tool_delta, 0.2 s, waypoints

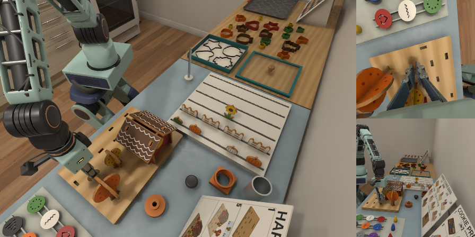R -268 552 205, 1 100 -1, -82 2 57, 7. Base. Camera 609, 0 79 61, 100 0 0

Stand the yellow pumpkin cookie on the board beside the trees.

R500500508499500500500 B500500500
